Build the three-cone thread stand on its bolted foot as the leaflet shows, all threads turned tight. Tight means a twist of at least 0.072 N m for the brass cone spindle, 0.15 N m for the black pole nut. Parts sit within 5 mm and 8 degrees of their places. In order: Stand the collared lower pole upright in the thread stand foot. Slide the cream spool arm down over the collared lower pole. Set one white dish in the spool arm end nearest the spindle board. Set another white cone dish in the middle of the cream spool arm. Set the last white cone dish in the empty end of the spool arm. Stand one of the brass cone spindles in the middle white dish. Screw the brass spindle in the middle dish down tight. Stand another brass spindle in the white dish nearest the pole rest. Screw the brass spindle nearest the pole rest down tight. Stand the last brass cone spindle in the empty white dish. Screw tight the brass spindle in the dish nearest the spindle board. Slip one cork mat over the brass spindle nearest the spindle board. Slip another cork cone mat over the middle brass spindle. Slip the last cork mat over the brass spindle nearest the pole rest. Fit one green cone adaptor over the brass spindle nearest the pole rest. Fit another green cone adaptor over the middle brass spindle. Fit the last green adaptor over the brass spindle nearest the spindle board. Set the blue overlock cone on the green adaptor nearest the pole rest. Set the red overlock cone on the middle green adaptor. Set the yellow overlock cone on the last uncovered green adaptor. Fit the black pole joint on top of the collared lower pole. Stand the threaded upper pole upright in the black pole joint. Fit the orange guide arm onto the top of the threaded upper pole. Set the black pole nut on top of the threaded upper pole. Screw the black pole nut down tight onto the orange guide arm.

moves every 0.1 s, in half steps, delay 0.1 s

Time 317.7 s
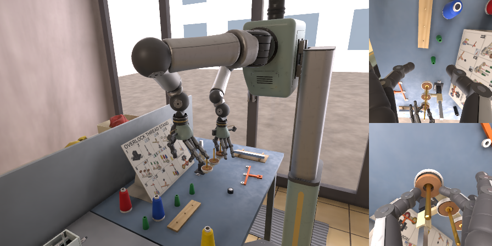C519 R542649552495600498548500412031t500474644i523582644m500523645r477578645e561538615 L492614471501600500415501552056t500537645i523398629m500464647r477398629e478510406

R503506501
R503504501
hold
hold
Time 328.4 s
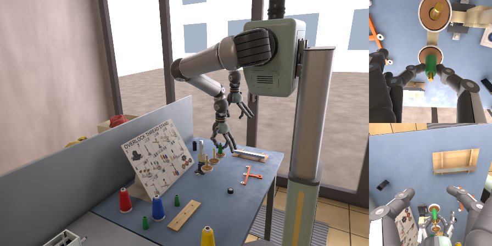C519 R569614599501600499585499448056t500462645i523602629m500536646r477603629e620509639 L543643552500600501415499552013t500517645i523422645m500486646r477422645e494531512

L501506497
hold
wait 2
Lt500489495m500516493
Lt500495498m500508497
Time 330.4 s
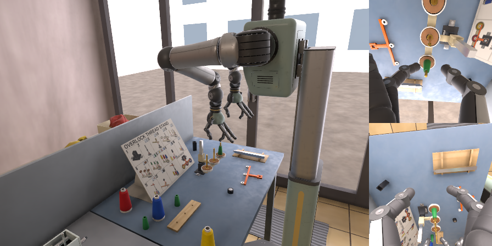C519 R569614599501600499585499448056t500462645i523602629m500536646r477603629e620509639 L533625539500600501413500549036t500528645i523401633m500474646r477401633e482518502

L441516416498492501500i500496496r500496496
L440516417500492500500i500498498r500498498
L439518416500492500500
L440518415500494500500
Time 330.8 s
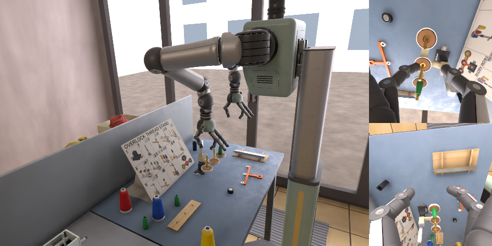C519 R569614599501600499585499448056t500462645i523602629m500536646r477603629e620509639 L519628522500600501410500543036t500528645i523398629m500474646r477398629e472517483

L439516416500494500500e475492398
L439516416499492498500e481500385
L439516416499492498500e491512374
L440518415498492501500e501522372
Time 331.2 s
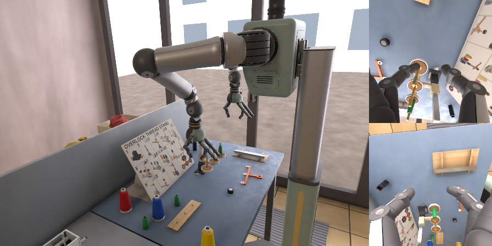C519 R569614599501600499585499448056t500462645i523602629m500536646r477603629e620509639 L506632504501600501408501538036t500528645i523397629m500474646r477398629e466517460

L440516415498492501500e512520375
L440518415500492500500e520510384
L441526416500492500500e528514389
L445536421500492500500
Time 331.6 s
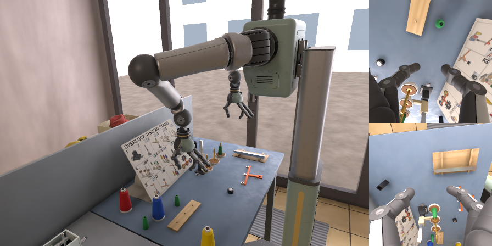C519 R569614599501600499585499448056t500462645i523602629m500536646r477603629e620509639 L493636486501600501405501533036t500528645i523397629m500474646r477398629e469521432

L455556438498494501500
L468572456498496501500
L484570477
L495558491
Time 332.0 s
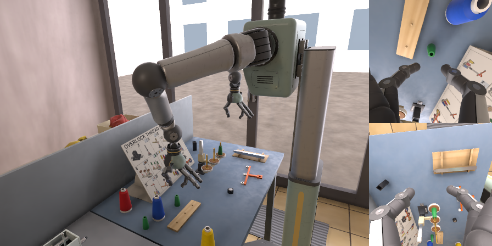C519 R569614599501600500585499448056t500462645i523602629m500536646r477603629e620509639 L484649475501600500404501529036t500528645i523397629m500474646r477398629e474526420

L501532497
hold
hold
hold
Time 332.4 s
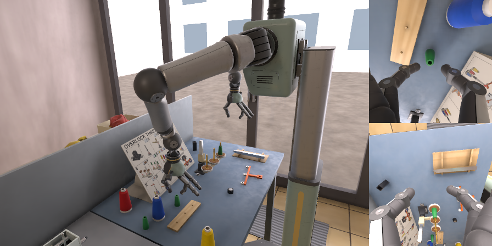C519 R569614599501600499585499448056t500462645i523602629m500536646r477603629e620509639 L483655474501600500404501529036t500528645i523397629m500474646r477398629e474530421

hold
hold
L501500502
hold
hold
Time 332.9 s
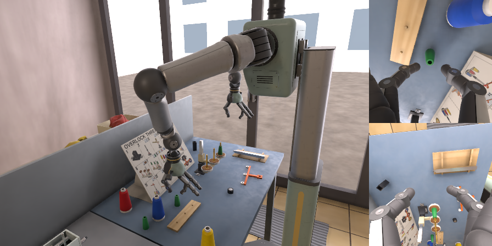C519 R569614599501600499585499448056t500462645i523602629m500536646r477603629e620509639 L483656475501600500404501529036t500528645i523397629m500474646r477398629e474530421

hold
L503518498501500502500
L505538497
L505544497e508534505
L502536499e509532504
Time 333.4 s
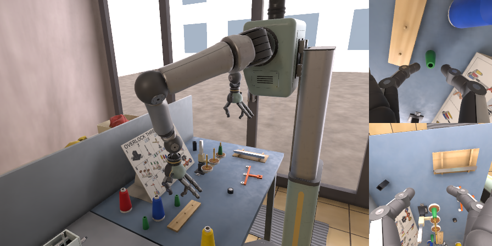C519 R569614599501600499585499448056t500462645i523602629m500536646r477603629e620509639 L484660474501600500404501529036t500528645i523397629m500474646r477398629e474533423

L502520499
L500506500
hold
hold
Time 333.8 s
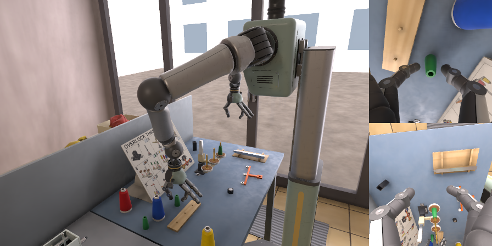C519 R569614599501600499585499448056t500462645i523602629m500536646r477603629e620509639 L483665475501600500404500528036t500528645i523397629m500474646r477398629e475537423

Lt500498500m500501500
L502498499t500495500m500505500
hold
Lt500495500m500505500
Lt500495500m500505500
